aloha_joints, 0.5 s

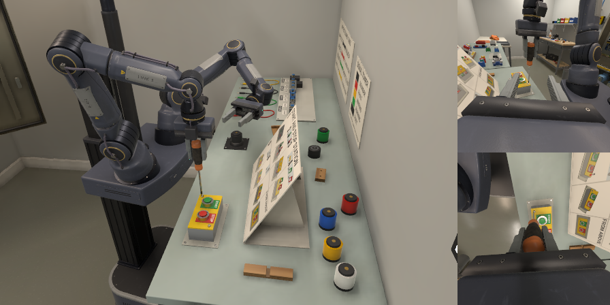R joints -12 2 1 113 -20 72 102, 347 -210 216, -1 0 -100, 99 15 -1, 32. L joints 47 54 64 108 23 54 73, 386 12 230, -25 -97 -8, -97 25 0, 56. Torso joints 520. Base. Camera 757 -1015 769, -31 80 -52, 94 33 -4
[0.816, 0.946, 1.116, 1.892, 0.398, 0.946, 1.266, 0.51, -0.217, 0.030, 0.009, 1.967, -0.355, 1.250, 1.779, 0.29, 0.520, 0.000, 0.000, 0.000]

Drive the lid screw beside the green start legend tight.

[0.816, 0.947, 1.116, 1.892, 0.398, 0.946, 1.266, 0.51, -0.199, 0.035, 0.037, 1.967, -0.362, 1.253, 0.727, 0.00, 0.520, 0.000, 0.000, 0.000]
